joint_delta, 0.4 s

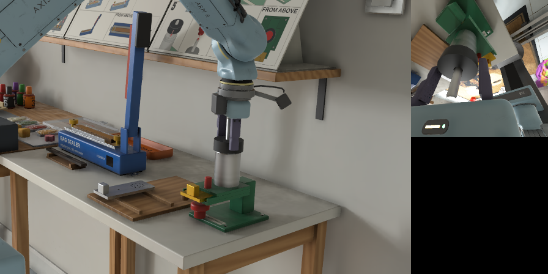R joints 20 41 21 90 -34 61 -164, 621 -66 167, 0 0 -100, -43 -90 -1, 67. Torso joints 515. Base. Camera -140 -811 425, 66 72 -23, 74 -67 5

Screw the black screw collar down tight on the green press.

R502499502504501493498483 B500500500
